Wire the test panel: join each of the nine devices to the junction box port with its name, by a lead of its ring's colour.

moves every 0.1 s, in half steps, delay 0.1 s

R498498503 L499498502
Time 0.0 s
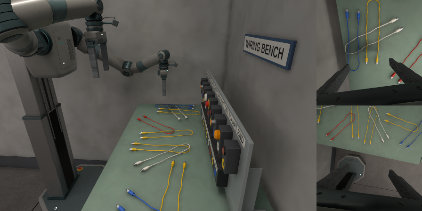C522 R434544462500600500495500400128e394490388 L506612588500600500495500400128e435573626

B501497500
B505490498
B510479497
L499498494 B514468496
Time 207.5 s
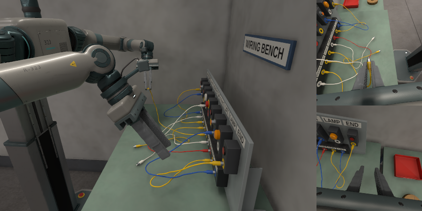C522 R501571352557582494489500401034e396520303 L485581512506581441401499489012e431526620

L583504508501450498500
L583506508500450500500
L583506508500452500500
L583508508501452498500
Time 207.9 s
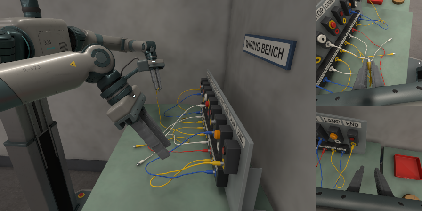C522 R501571352557582494489500401034e396520304 L500582513522581446408499461012e434528618

L581510507501452498500
L581512507501450498500
L579514506498450499500
L578516508499452497500
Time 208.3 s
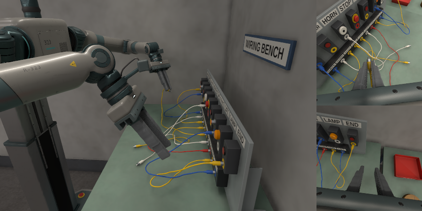C522 R501571352557582494489500401034e396520303 L514584514537581455423500436012e439532614

L578516508501452498500e543526463
L577518507501452498500e545526460
L577520507500450500500e549528453
L575524506500450500500e550532449
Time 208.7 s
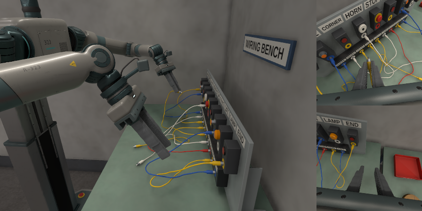C522 R501571352557582494489500401034e396520303 L528588515549581467444500417012e446536607

L573526505500452500500
L571528505501452498500
L569530504501452498500
L566532505501454498500
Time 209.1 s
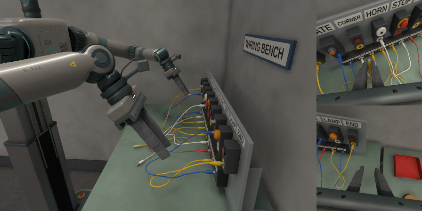C522 R501571352557582494489500401034e396520303 L541593516556581482470500405012e455542598

L563534503501460498500
L554534502501472498500
L542528498
L524518499
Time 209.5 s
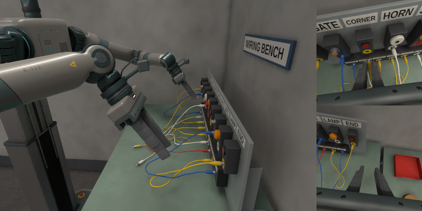C522 R501571351557582494489500401034e396520303 L551599516558581494489500401012e460547589

hold
L501500503
hold
hold
